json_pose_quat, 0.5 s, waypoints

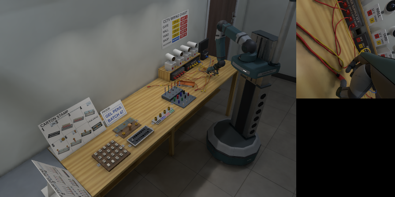R 94 -404 17, -32 -20 -92, 54 -84 0, 13, tips 17 27 106, 17 67 107, 6 44 74. Base. Camera 1374 1298 1243, -25 -77 -59, -93 35 -6
{"arm": {"position": [0.094, -0.404, 0.017], "rotation": [0.054, 0.942, 0.276, -0.186], "gripper": 0.013, "thumb": [0.017, 0.027, 0.106], "index": [0.017, 0.067, 0.107], "middle": [0.006, 0.044, 0.074]}, "base": [0.000, 0.000, 0.000]}

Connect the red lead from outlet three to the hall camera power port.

{"arm": {"position": [0.092, -0.406, -0.002], "rotation": [0.054, 0.942, 0.273, -0.186], "middle": [0.006, 0.044, 0.075]}}
